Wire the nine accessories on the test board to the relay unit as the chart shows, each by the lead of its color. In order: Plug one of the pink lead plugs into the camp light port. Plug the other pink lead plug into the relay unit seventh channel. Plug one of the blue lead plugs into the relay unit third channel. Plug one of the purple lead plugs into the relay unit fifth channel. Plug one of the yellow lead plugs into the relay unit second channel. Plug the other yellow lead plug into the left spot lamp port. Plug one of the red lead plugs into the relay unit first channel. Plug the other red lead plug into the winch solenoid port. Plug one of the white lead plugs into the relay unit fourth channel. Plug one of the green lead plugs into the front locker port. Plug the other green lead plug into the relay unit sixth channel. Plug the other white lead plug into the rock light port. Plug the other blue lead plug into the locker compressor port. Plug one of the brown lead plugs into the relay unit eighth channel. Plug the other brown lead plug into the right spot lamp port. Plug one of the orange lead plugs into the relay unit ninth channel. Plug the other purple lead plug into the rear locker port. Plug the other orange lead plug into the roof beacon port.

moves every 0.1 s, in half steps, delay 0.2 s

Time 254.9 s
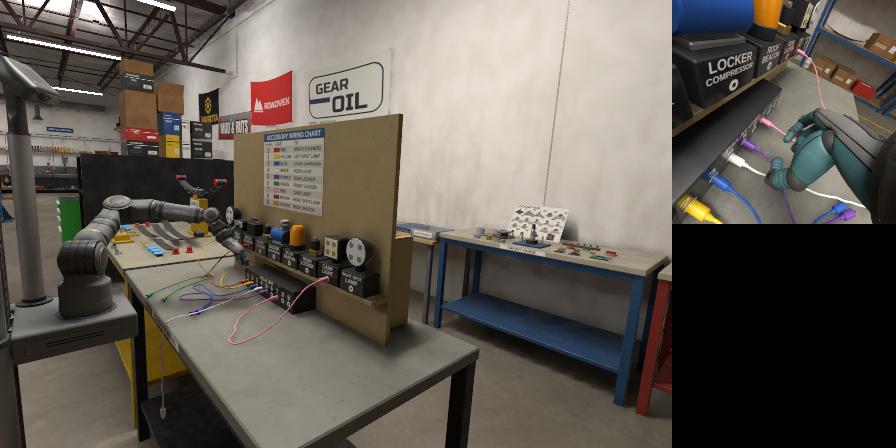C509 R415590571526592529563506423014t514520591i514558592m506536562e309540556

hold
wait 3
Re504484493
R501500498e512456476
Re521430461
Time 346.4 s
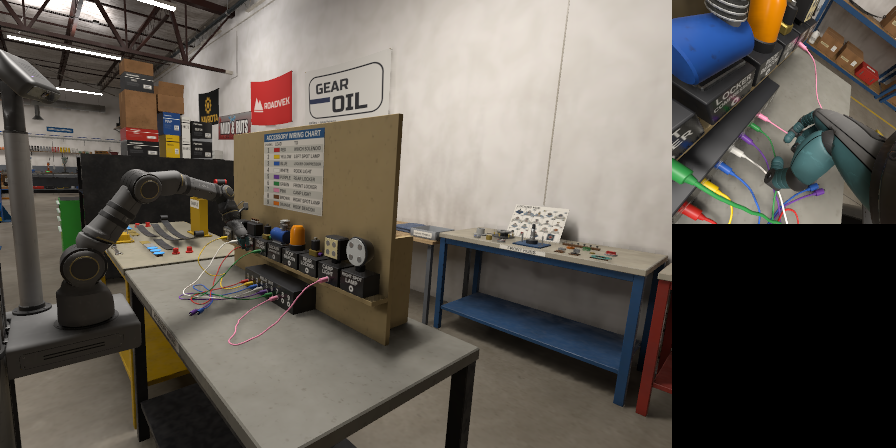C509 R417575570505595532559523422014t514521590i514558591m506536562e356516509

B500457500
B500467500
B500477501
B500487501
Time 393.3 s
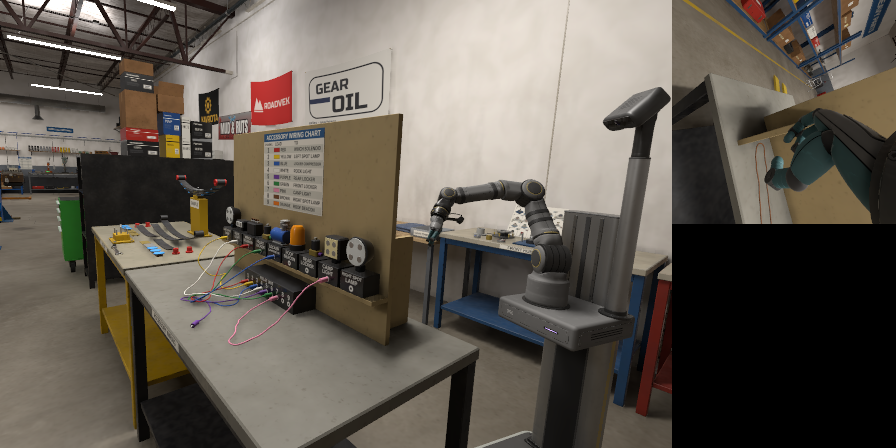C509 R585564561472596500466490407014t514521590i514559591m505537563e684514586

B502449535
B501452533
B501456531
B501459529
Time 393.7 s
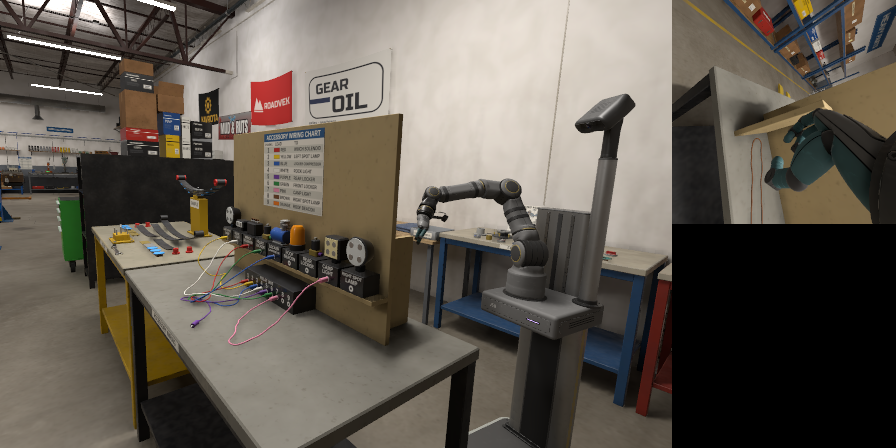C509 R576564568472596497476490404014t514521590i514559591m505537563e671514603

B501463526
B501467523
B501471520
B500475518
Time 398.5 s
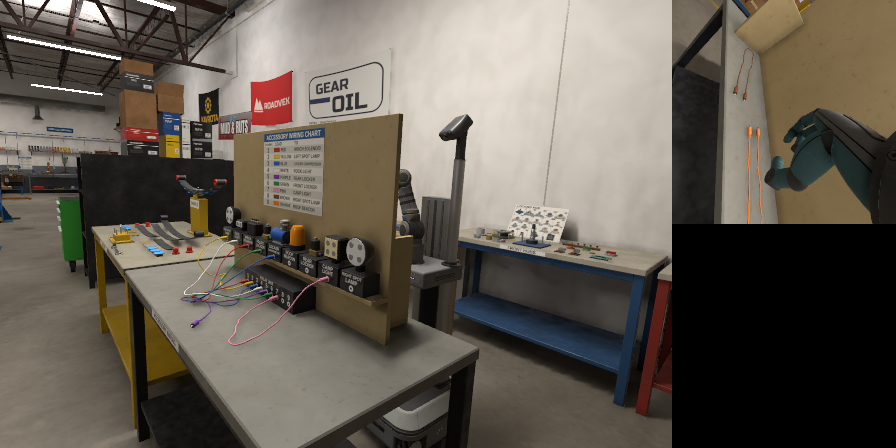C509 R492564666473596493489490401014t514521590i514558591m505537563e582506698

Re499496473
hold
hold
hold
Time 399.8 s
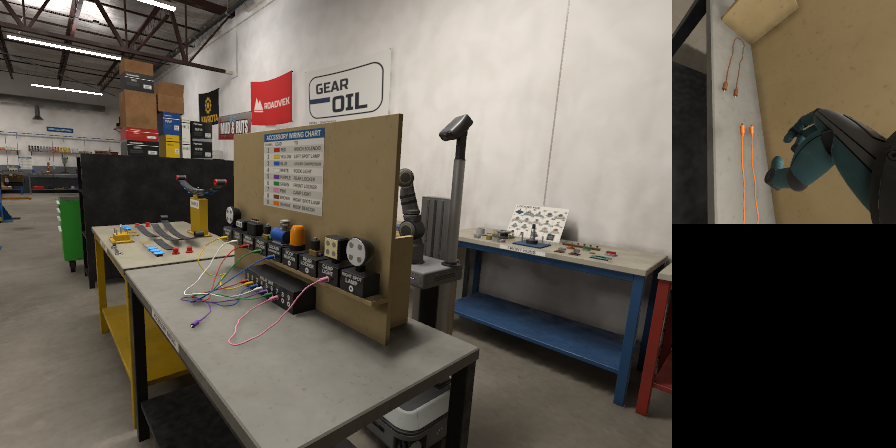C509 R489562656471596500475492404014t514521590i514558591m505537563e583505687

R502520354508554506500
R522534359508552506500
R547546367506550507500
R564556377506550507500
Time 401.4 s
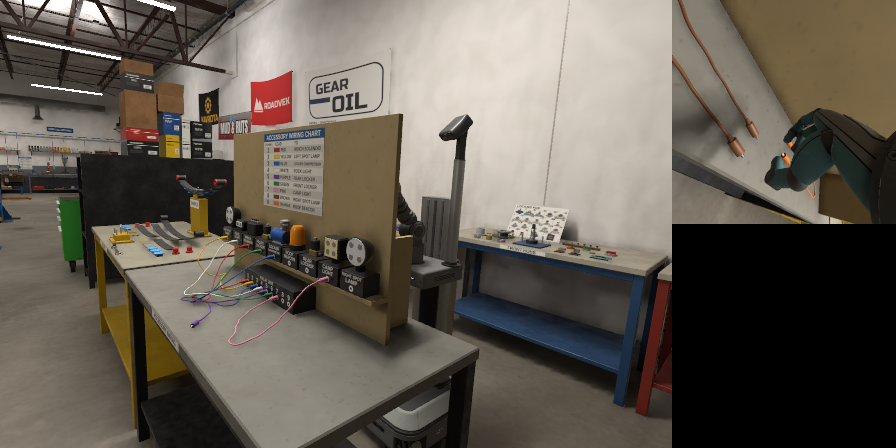C509 R510606601482591537410500456014t514521590i514558591m505537563e562517661

hold
hold
hold
R499500502
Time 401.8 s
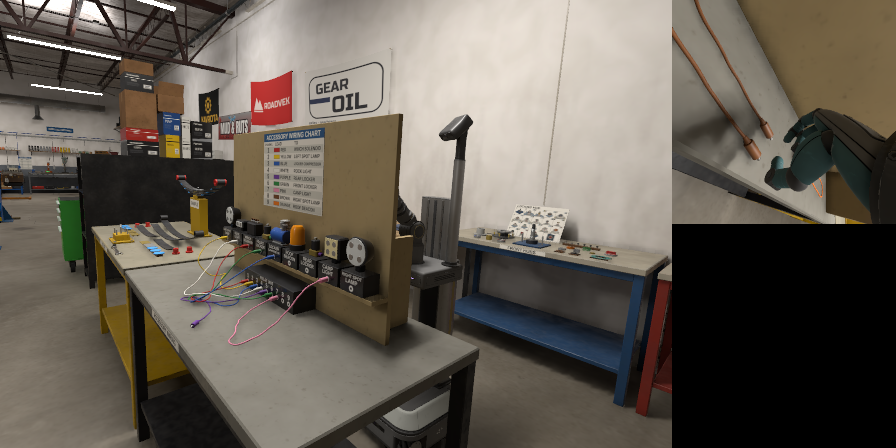C509 R510612600483591537410500457014t514521590i514558591m505537563e560521657

hold
hold
hold
R499498504
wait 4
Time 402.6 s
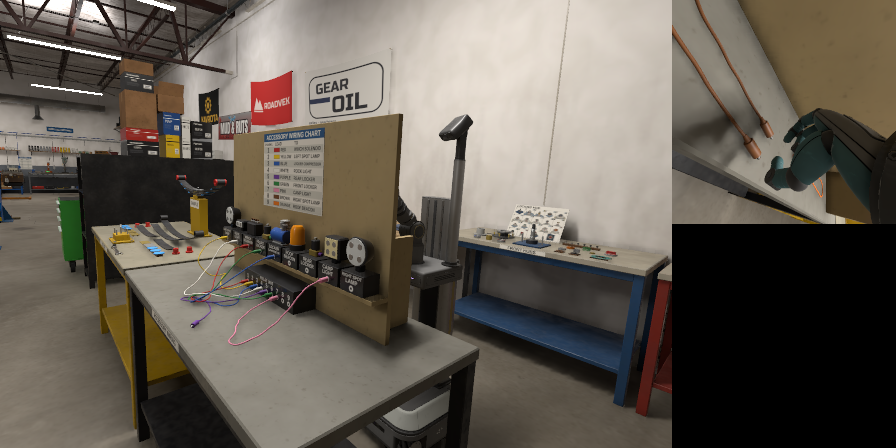C509 R510612601483591537410500457014t514521590i514558591m505537563e560521657

R499522498500498500500
R501544496
R500558494
R499558496500498500500
R499552498
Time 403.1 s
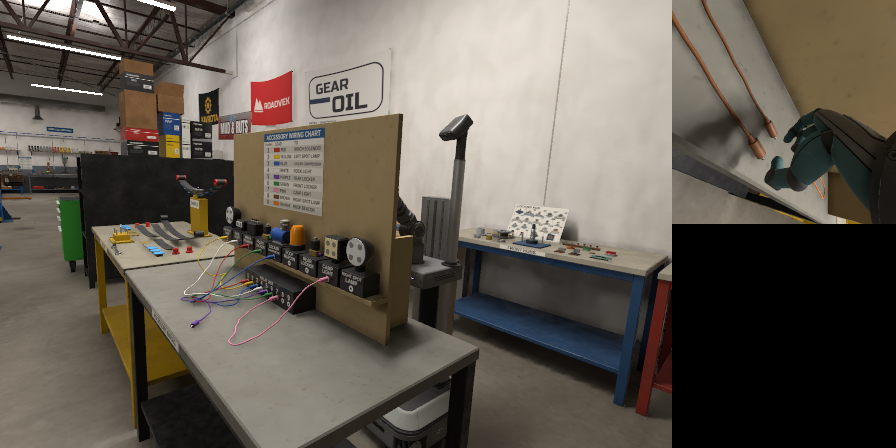C509 R510615601483591537410500456014t514521590i514558591m505537563e559522657

R500544500
R500532500
hold
hold
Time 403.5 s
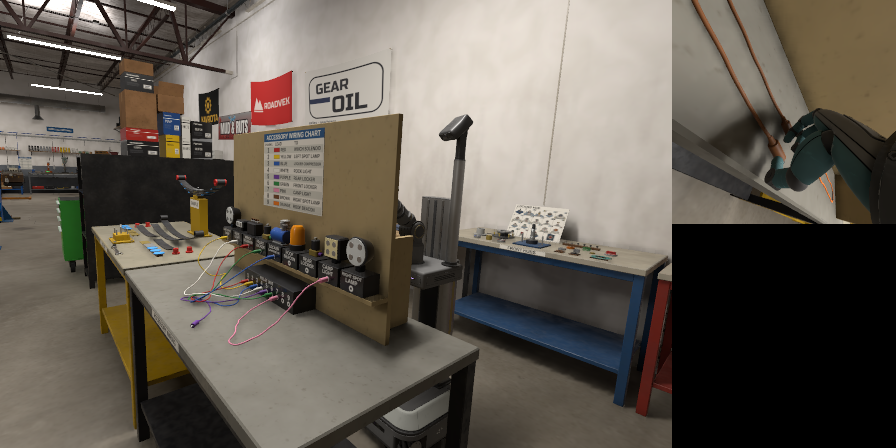C509 R510623600482591537410500456014t514521590i514558591m505537563e557526653

Rt500503500i500498500
Rt500505500i500495500
hold
Ri501495500
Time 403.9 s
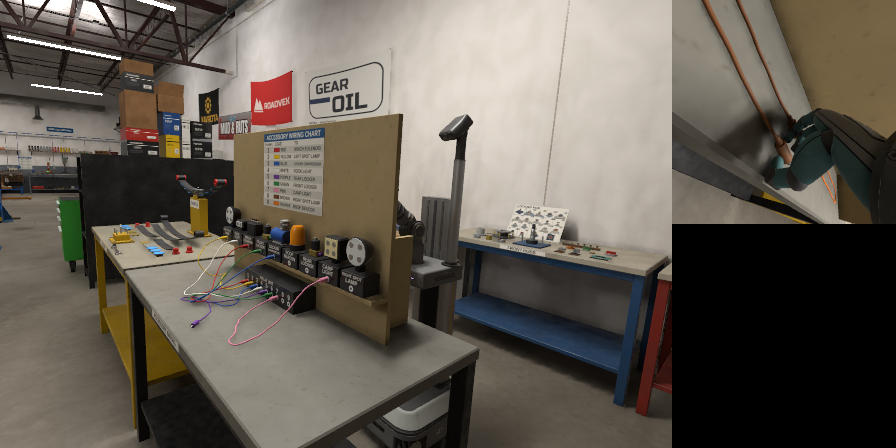C509 R510625600482591537410500456012t514522590i514558591m505537563e556527652

Ri501495500
Ri500495500
Rt500502500i500495500
Rt500500499i500499499
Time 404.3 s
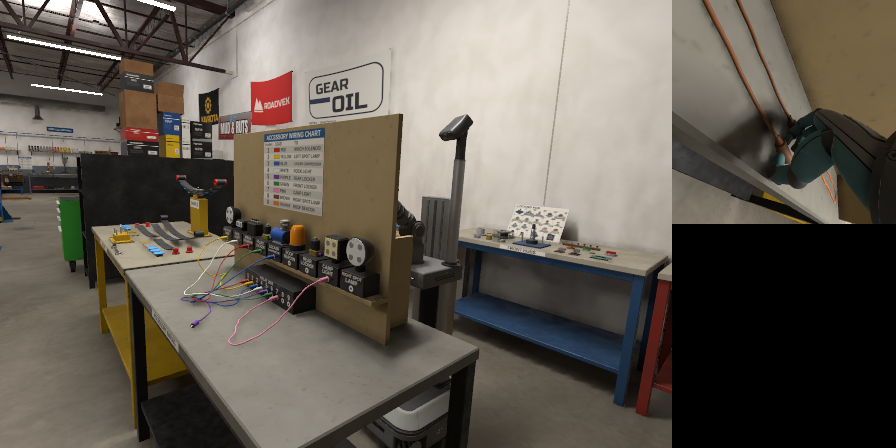C509 R510625600482591537410500456006t514526590i515552591m505537563e556527652

Rt501504497i501496497m500500498
Rt502508495i502492495m500500497
Rt501509496
Rt501510497i501491496m500500497
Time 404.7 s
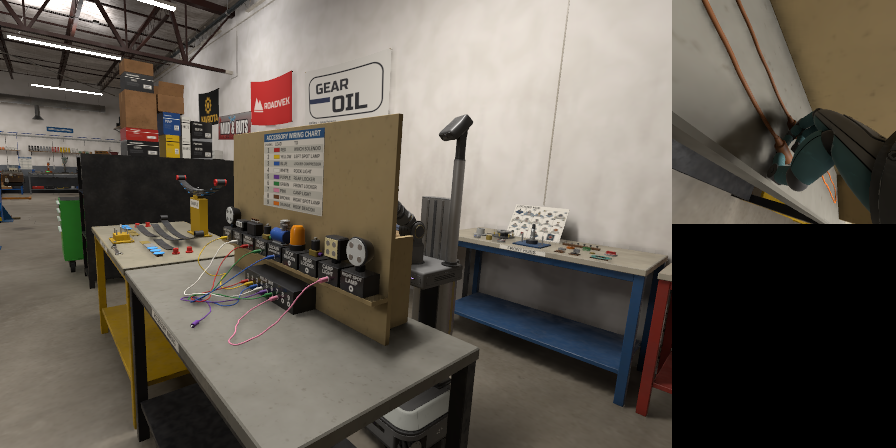C509 R510625600482591537410500456004t515527589i516550590m505537561e556527652

Rt500506499i500494498m500500497
Rt500503500i500496499
Rm500500497
hold
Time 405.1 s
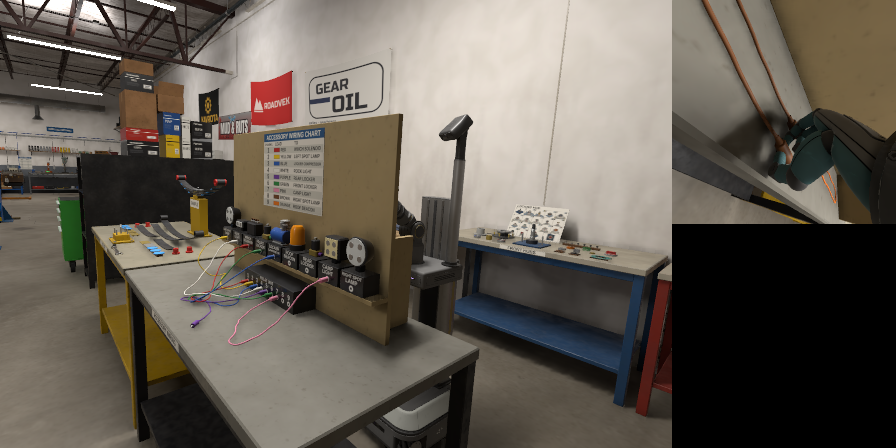C509 R510625600482591537410500456003t514527590i515550591m505537558e556527652

Rm500500498
Rm500500498
hold
hold
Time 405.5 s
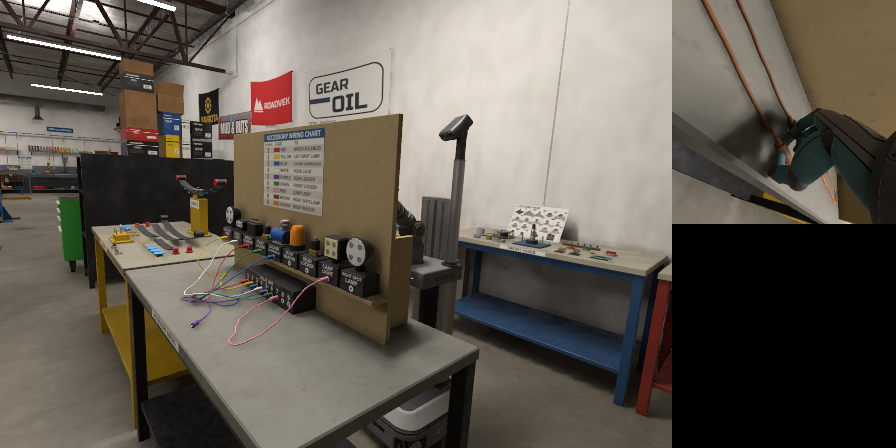C509 R510625600482591537410500456004t514527590i515550591m505537555e556527652

Rt501504498m500501498
hold
hold
R500478500
R499454498502498501500
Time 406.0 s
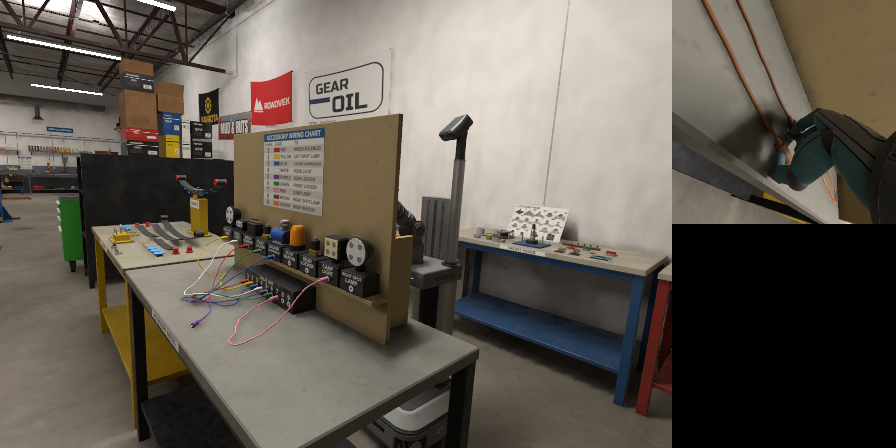C509 R510625600482591537410500456004t515527590i515550591m505538553e556527652

R496424493507496504500t500505498i501494497
R492404486517494510500e520474511
R488384478526492514500e521480503
R485368473536492517500e523486494
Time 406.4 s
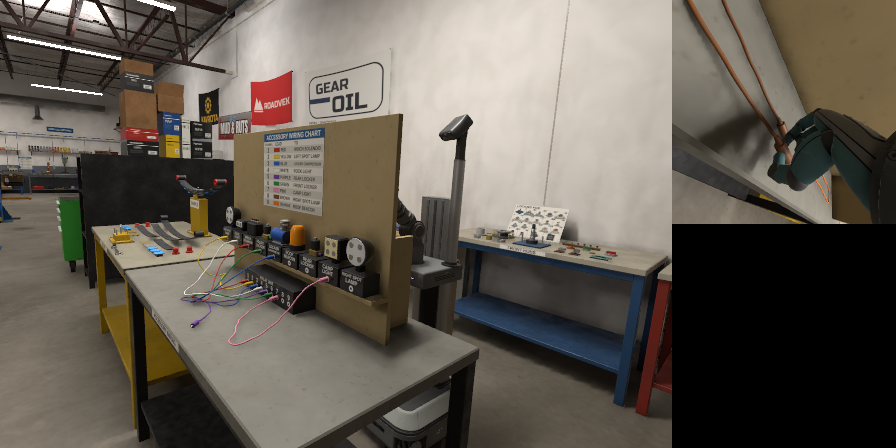C509 R510618600481590538411500455004t515527590i515549591m505538552e558525654

R483356469539490521500e525488487
R483352469541490522500t501506498
R483348469539490523500t501507498i501493497
R484348471539490523500t501508497i502492496
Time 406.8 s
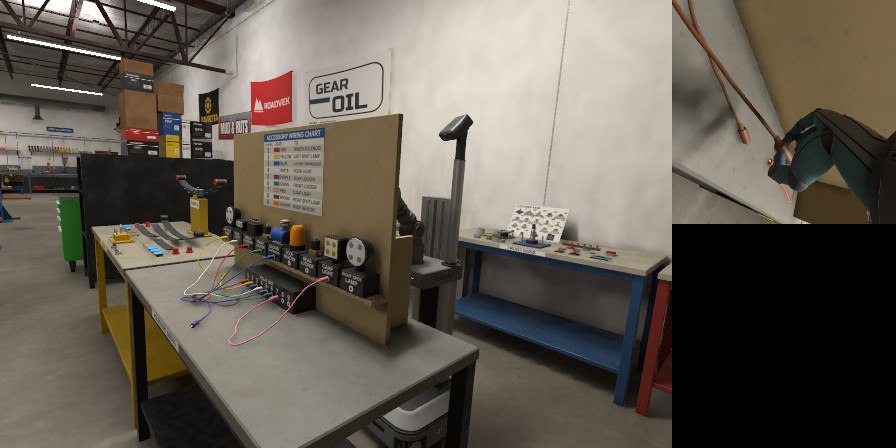C509 R507599596471581551413500451004t514527590i515549591m505538552e561522654

R487346475537490521500t501509496i502491495
R490346478537492521500t501510495i502490494
R493346481535492522500t502512495i502489494
R496346485535494524500
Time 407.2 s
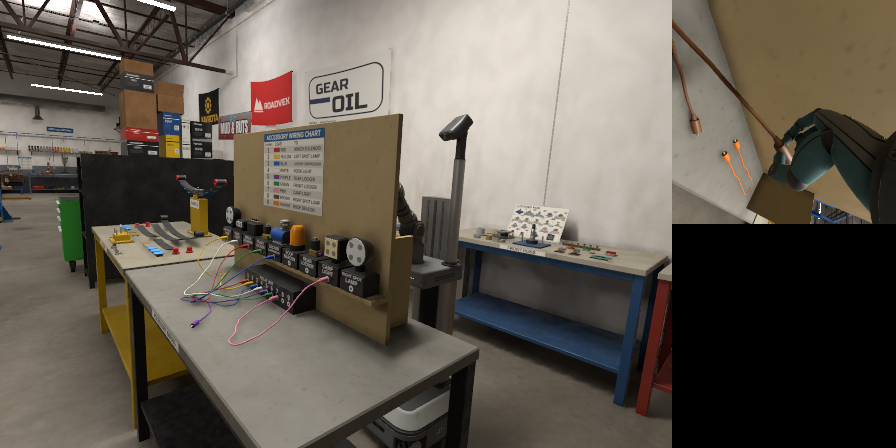C509 R505576592459565564416500446003t514527590i516549591m505538552e565521651

R499346488535494524500
R504346493535496524500i495490494
R506346500535496524500e520504482
R508346508535498524500e519502487
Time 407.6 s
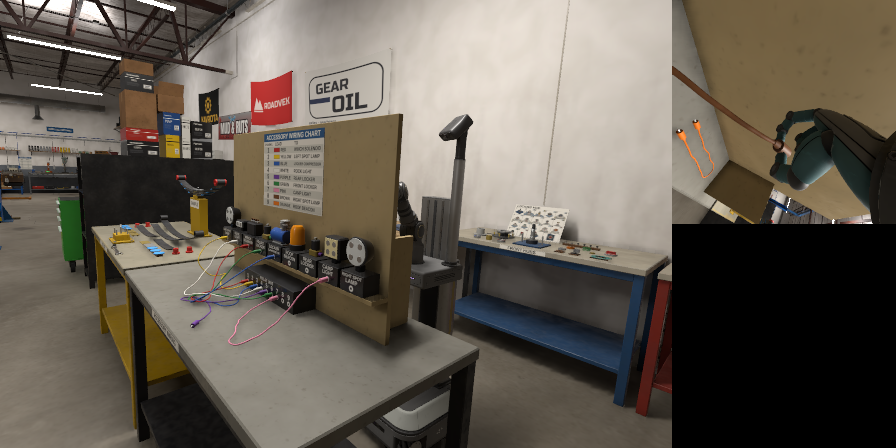C509 R504553589450548572418500443001t513529590i523547591m505538552e569521648

R509348518535498524500
R511348526533500524500t505510495i494489493
R513350534533500524500
R515350540533500524500
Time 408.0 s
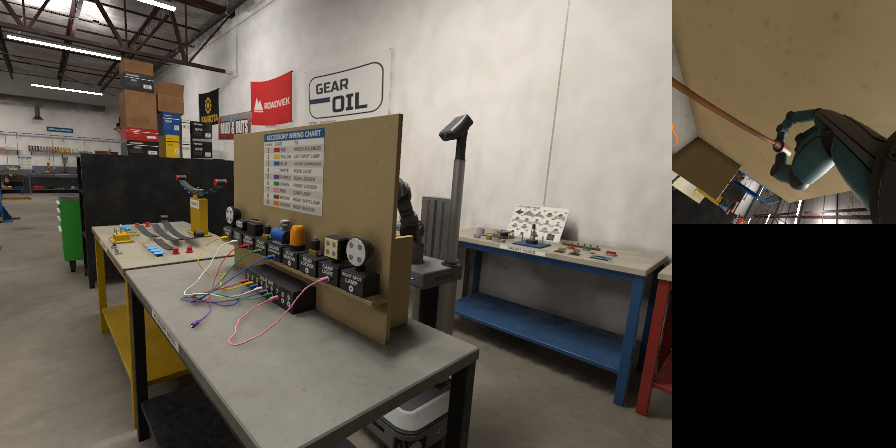C509 R505529590444528578419501442001t513529590i523547591m505538552e572521645

R516352545533500524500
R517354547533500524500
R518354551533500524500
R518354553533500524500t503509496i499490494
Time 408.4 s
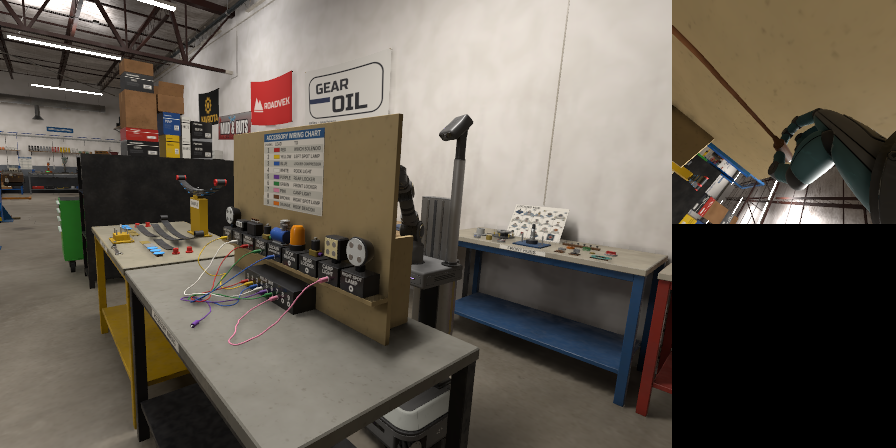C509 R507507596442508581419500441003t515528590i518549592m505538552e576519647

R519356557533500522500t503510496i499489493
R520358561531500523500t503511495i500488493
R521360565530500521500i502489494
R522362569528502521500
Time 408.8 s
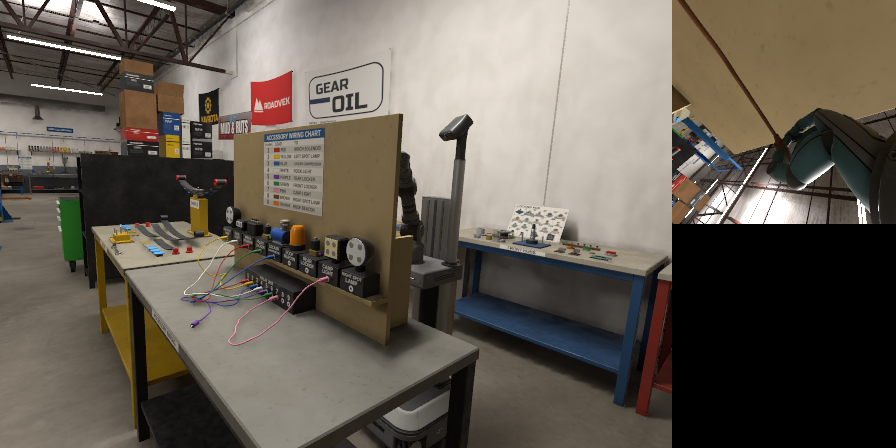C509 R510485604442487580419500441003t517527590i515549591m505538552e579514651

R521366577528502519500i499488493
R513374586526502518500
R497392596521504515500
R480416603515504510500
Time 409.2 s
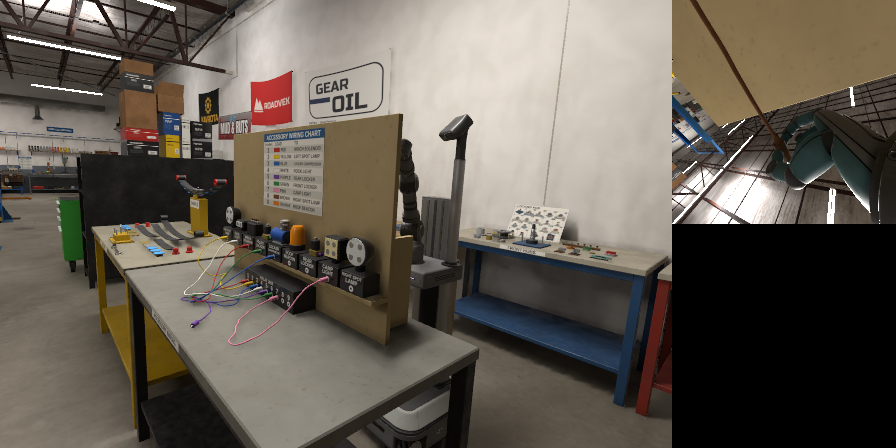C509 R514461615445468577419500442003t517527590i518549592m505538552e584509659

R461442608510506508500
R447464611507506504500
R439478614502508501500
R433486613500508500500
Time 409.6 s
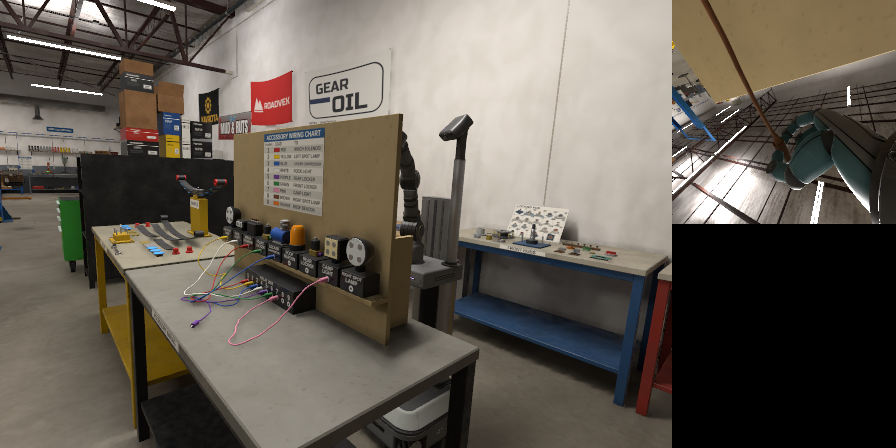C509 R511451628448460576417500444003t517527590i518549592m505538552e586506666

R433490613500508500500
R431492612500508500500
R431492612500508500500
R431492612499508498500
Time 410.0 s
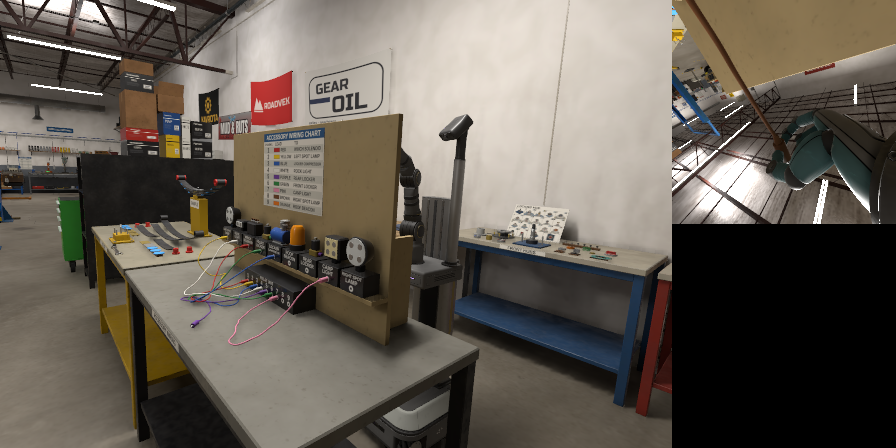C509 R501448645452459578415500447003t517527590i518549592m505538552e588504674

R431492612499508498500
R431492612500508500500
R432492611500508500500
R432492611500508500500
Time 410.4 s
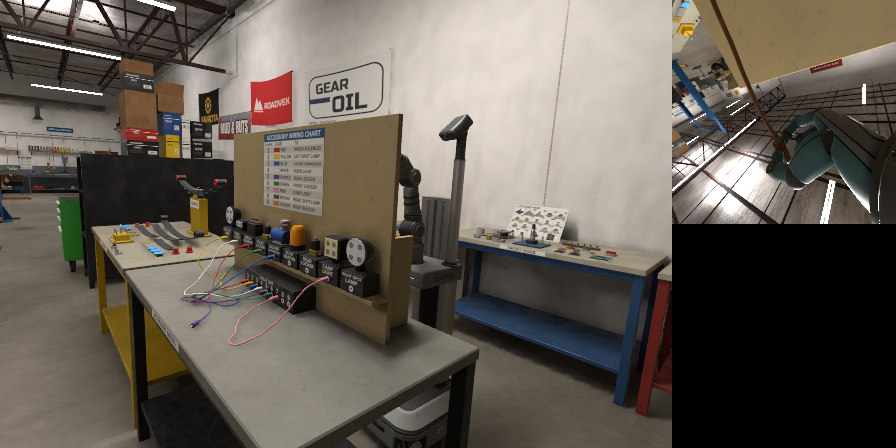C509 R491447661455459580413500451003t517527590i518549592m505538552e588504677

R432492611500508500500
R433492607500508500500
R440492599500508500500
R448492584
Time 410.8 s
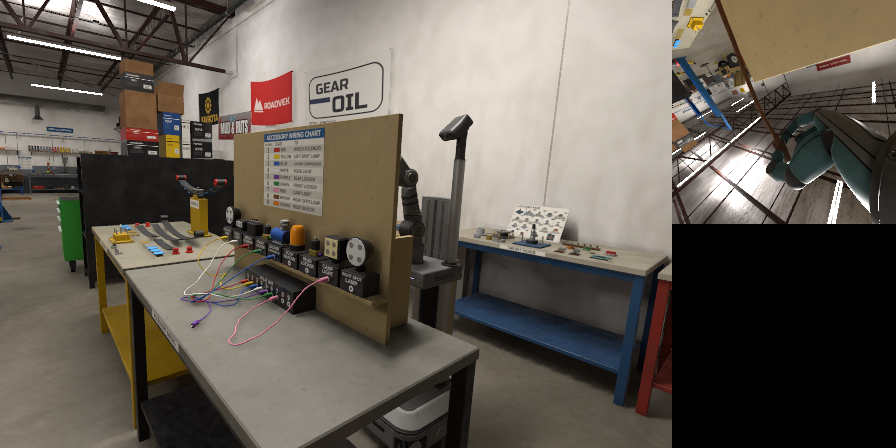C509 R481446677459460582411500455003t517527590i518549592m505538552e584504678

R464494557500504500500
R480496532
hold
hold
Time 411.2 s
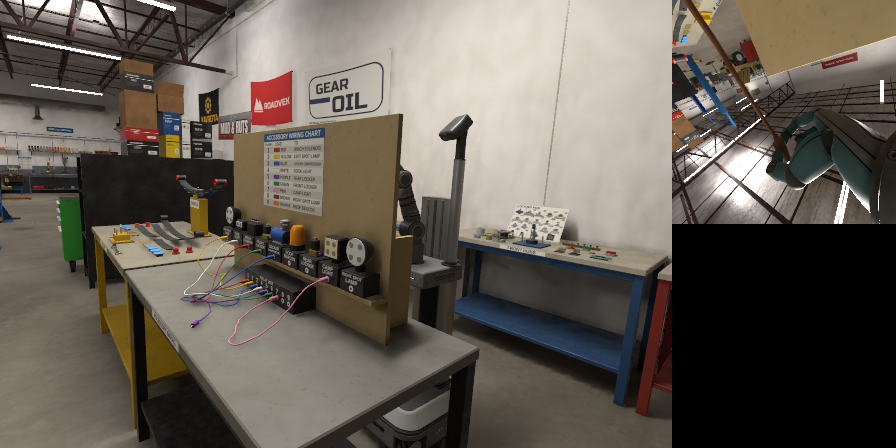C509 R473445690462460583409500458003t517527590i518549592m505538552e577506677

hold
R498500501
hold
hold
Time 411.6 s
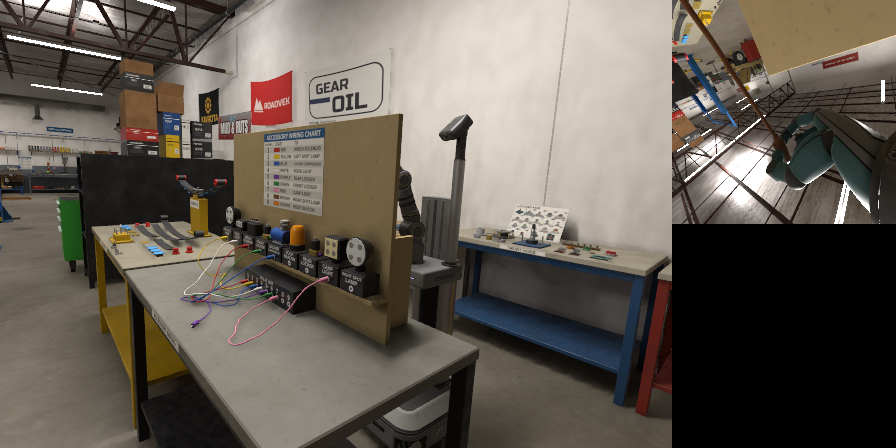C509 R473445691462460583409500458003t517527590i518549592m505538552e577506677

hold
hold
hold
hold
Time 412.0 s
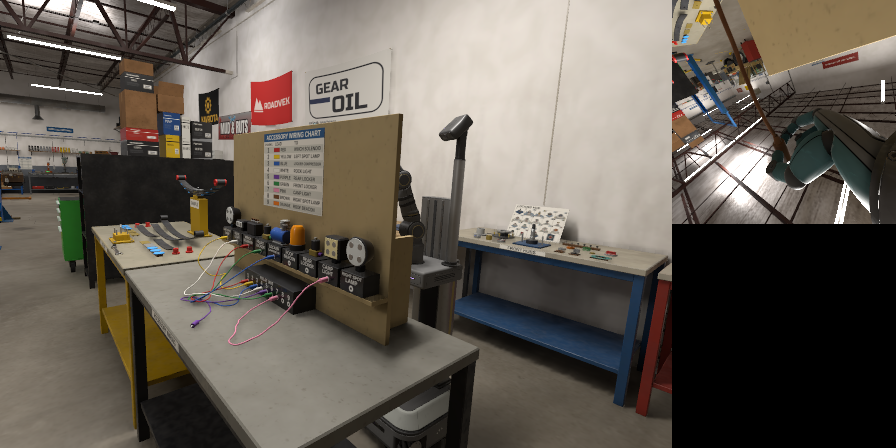C509 R473445691462460583409500458003t517527590i518549592m505538552e577506677

hold
Rt502511496i500488492
hold
Ri500489493
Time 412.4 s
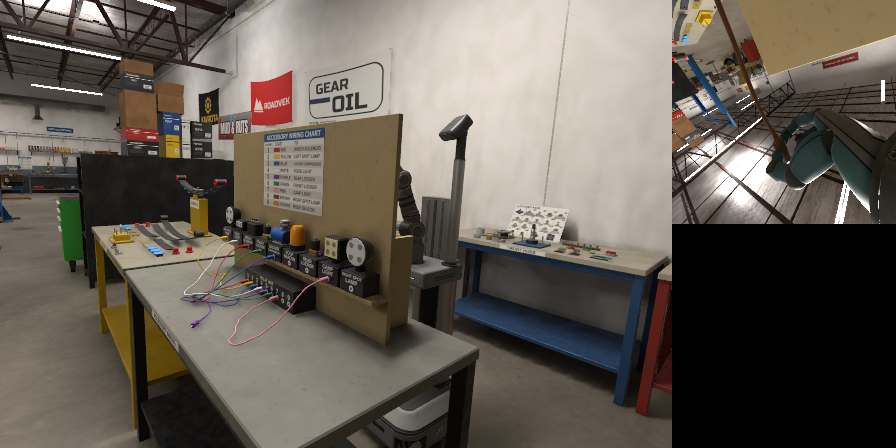C509 R473445691462460583409500458003t517527590i518549592m505538552e577506677

Rt499507497i501493496
Rt498505498i500495498
Ri497495497
hold
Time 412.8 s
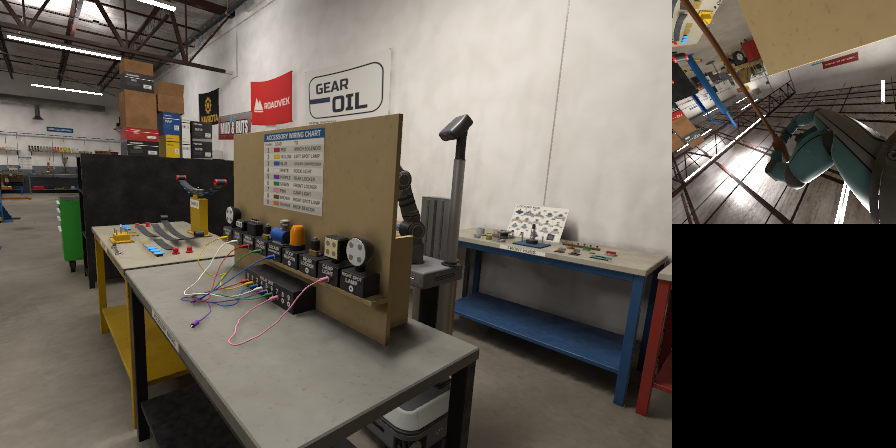C509 R473445691462460583409500458004t518527591i517549591m505538552e577506677

hold
hold
B500505500
B500513501
